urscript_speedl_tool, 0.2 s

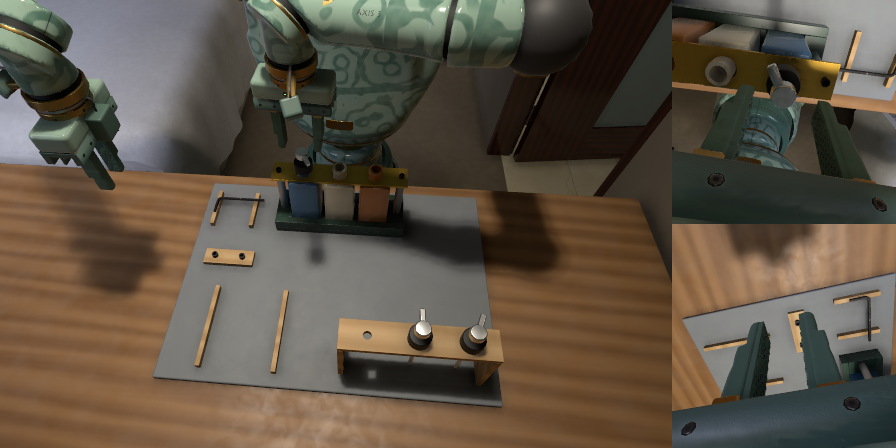R -331 459 417, -1 100 -1, 8 1 100, 25. L -63 482 502, 0 100 0, -98 0 18, 47. Base. Camera 695, -1 82 58, 100 1 0

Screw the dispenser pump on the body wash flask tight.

speedl(in_tool([0.000, 0.000, 0.000, 0.00, 0.00, 0.00]), a=5) # right
rq_move(198) # right
speedl(in_tool([-0.003, 0.000, 0.000, -0.01, -0.02, -2.06]), a=5) # left
rq_move(147) # left
set_base([0.000, 0.000, 0.00])
